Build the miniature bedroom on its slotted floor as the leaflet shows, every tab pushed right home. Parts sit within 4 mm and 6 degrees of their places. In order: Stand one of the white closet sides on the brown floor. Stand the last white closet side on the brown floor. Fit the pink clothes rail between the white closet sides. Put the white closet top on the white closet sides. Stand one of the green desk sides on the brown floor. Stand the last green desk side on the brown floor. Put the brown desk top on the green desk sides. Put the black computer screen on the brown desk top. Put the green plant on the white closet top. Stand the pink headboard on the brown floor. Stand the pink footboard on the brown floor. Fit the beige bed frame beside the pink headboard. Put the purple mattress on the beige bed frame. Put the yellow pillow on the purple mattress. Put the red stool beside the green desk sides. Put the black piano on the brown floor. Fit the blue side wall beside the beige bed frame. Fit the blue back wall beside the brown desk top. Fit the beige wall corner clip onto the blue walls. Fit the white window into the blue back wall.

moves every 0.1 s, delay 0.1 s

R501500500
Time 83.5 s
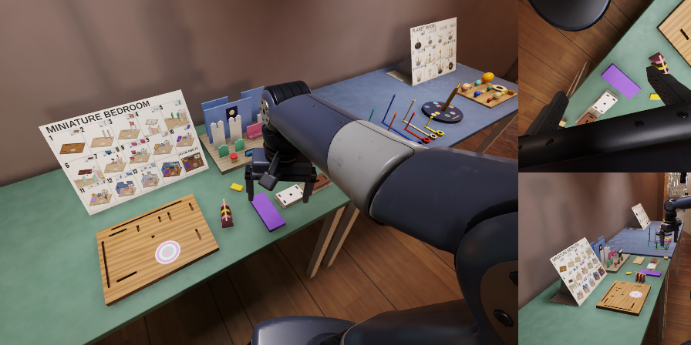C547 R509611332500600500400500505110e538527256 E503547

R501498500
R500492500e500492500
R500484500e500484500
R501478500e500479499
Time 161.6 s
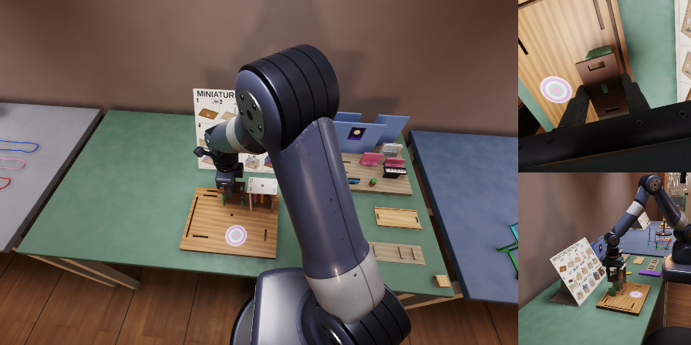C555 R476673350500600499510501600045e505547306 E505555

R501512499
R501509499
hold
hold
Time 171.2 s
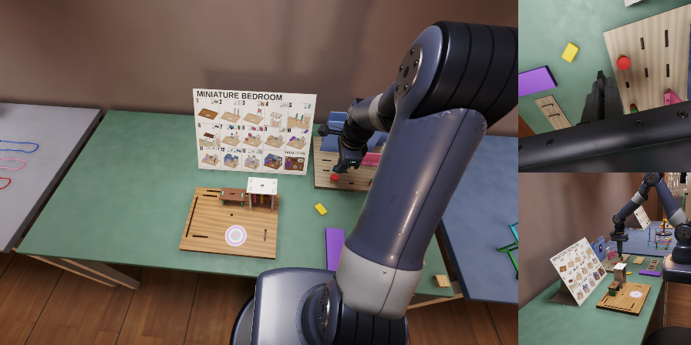C555 R558656360500600500510500600005e547536301 E505555

R449468485
R448471486
R446475487
R444479488
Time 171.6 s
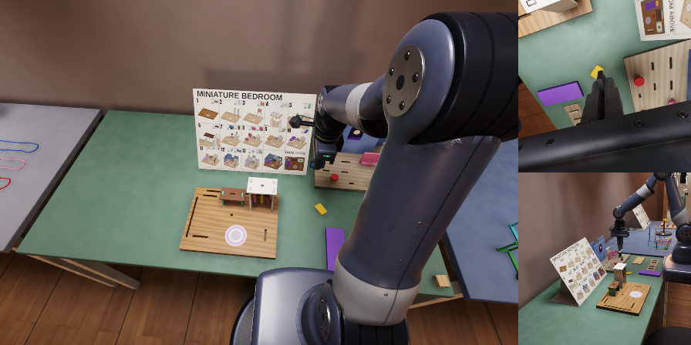C555 R532642353500600500510500600005e538530289 E505555

R442484489
R440490490
R439496492
R440504495
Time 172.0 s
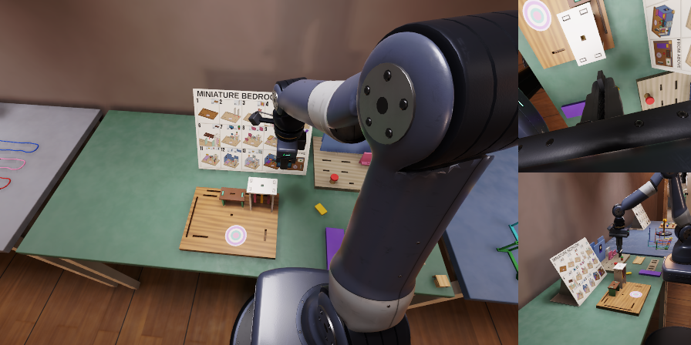C555 R509639350500600500510500600005e530529285 E505555

R441512497
R444522499
R450532501
R460541502
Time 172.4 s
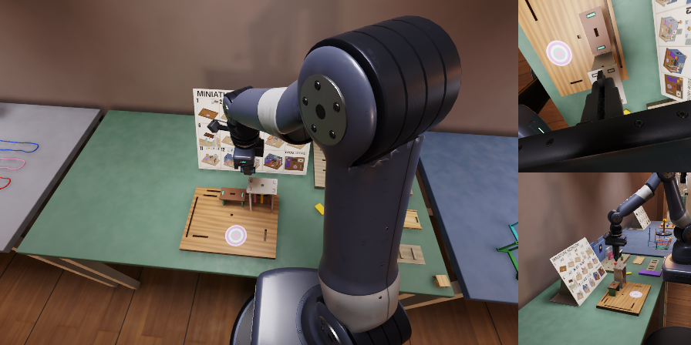C555 R485648349500600499510501600005e518534293 E505555

R471547502
R482546502
R492539502
R498528500
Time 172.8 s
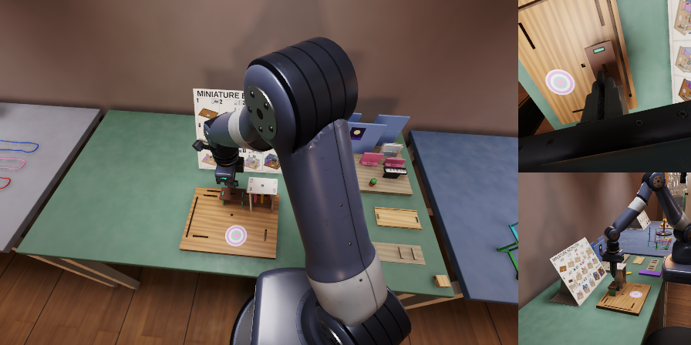C555 R476667350500600499510501600005e508544303 E505555

R500518499
R501509499
R501503500
hold
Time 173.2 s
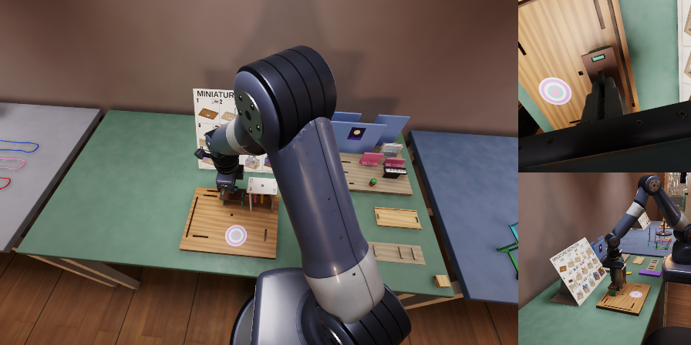C555 R476672350500600500510500600005e506547306 E505555

hold
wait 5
R502502499
R502505499
R501506499
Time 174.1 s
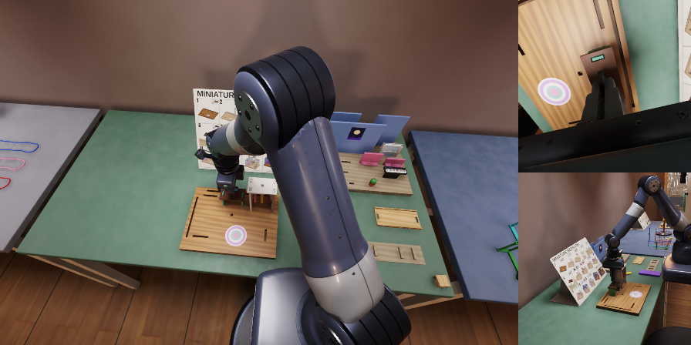C555 R476673350500600500510500600005e505547307 E505555

R500506499
R501505500
R501504500
R501502499
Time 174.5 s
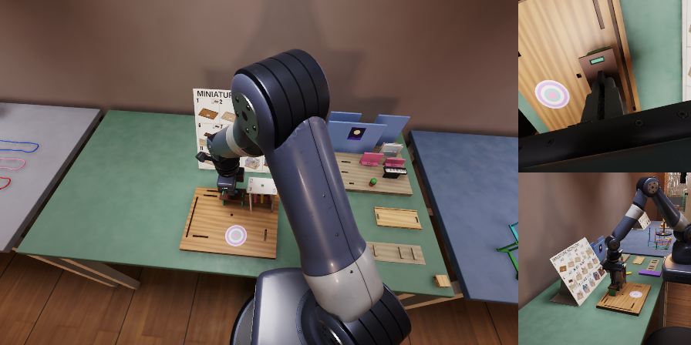C555 R476676350500600500510501600005e505549308 E505555

hold
hold
R501500499500500500527
hold
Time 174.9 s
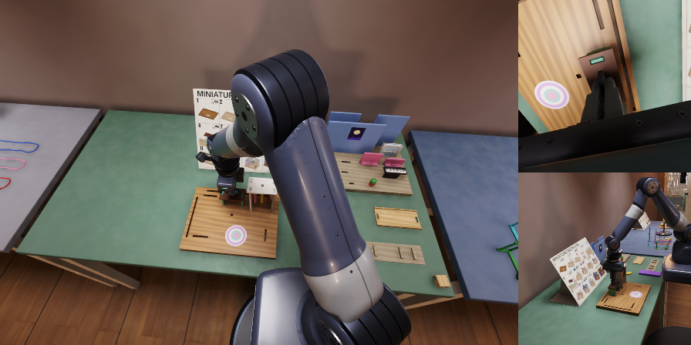C555 R476676350500600500510500599007e505549308 E505555

R501499499
hold
R501497499
R501494500
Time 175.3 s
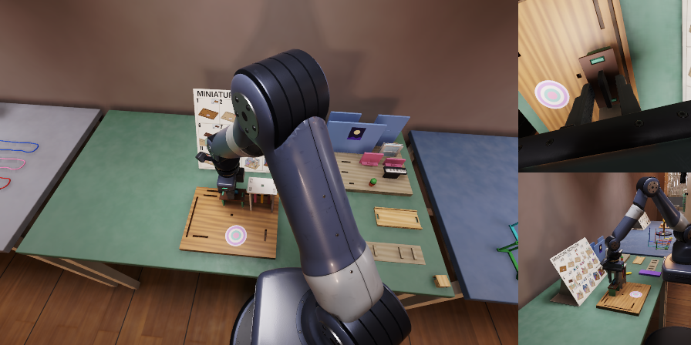C555 R476675350500600500510500600032e505548307 E505555

R501487500
R502479499
R505467498
R509459498
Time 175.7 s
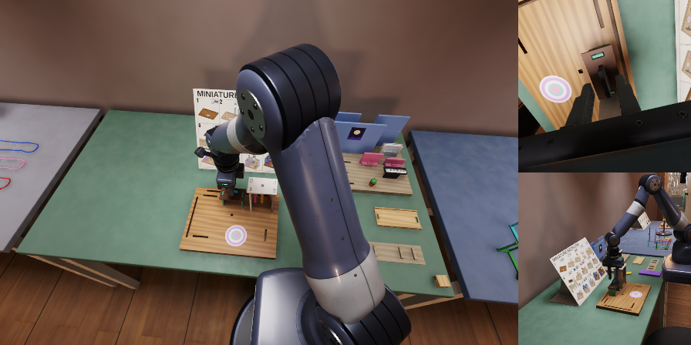C555 R477666350500600500510500600032e508543303 E505555

R520460499
R531468500
R544477502
R554485505
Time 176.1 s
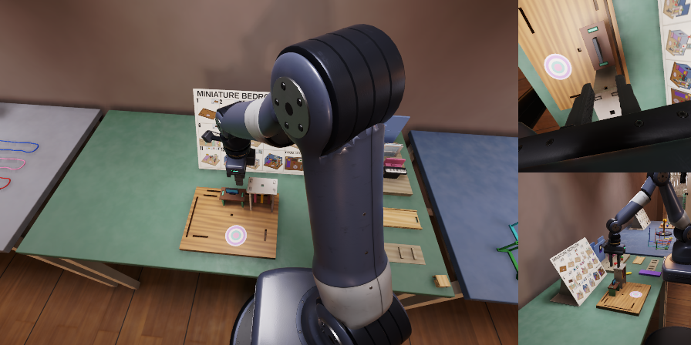C555 R489652350499600500510500600032e519535295 E505555

R560494506
R561501507
R562506509
R561509510
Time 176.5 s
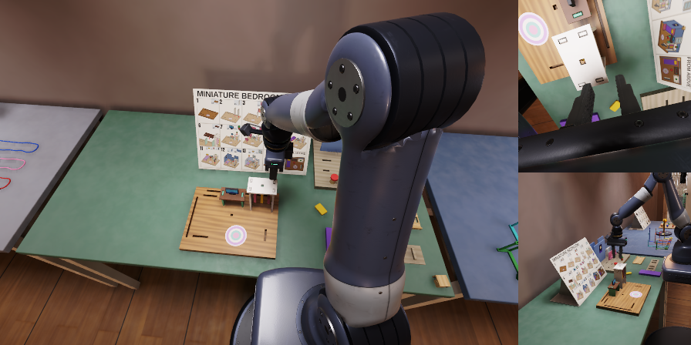C555 R519652354499600500510500599032e530533295 E505555

R560512509
R560514509
R560516509
R559518509
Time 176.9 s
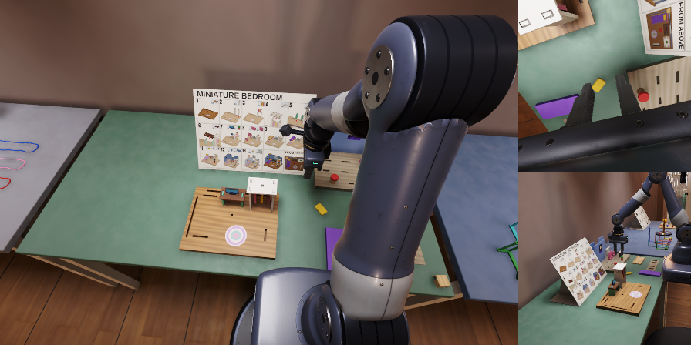C555 R542657358499600500510500599032e541535300 E505555

R559519508
R559520508
R558521508
R558522508
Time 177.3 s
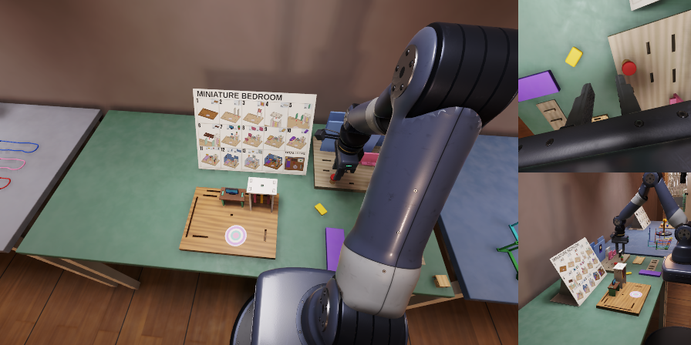C555 R567666361499600500510500599032e553542308 E505555

R559522508
R558521509
R551518509
R544515508
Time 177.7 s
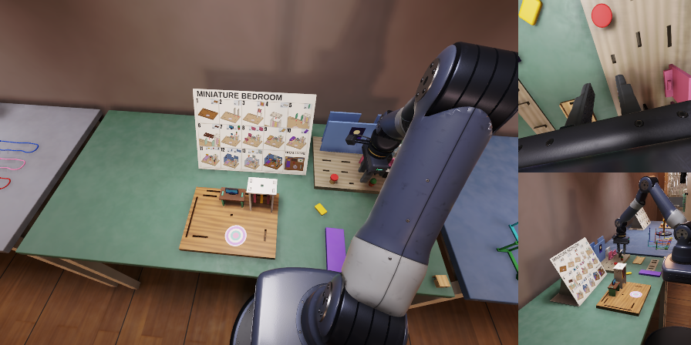C555 R591675365499600500510500600032e567551314 E505555

R533512507
R521509505
R511505503
hold
